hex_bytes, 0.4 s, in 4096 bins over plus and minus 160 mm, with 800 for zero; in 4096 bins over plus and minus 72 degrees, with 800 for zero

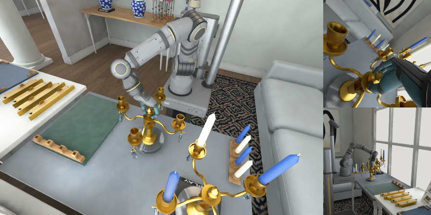R -20 463 431, 1 100 0, 91 0 -41, 24, tips 12 20 105, 20 57 105, 5 57 105. Base. Camera 656, 5 70 71, 100 -7 0

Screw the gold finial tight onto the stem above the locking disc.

80F80680980C804C90E6C80584A7EA7FA7DC7FA8007F07F9800800800
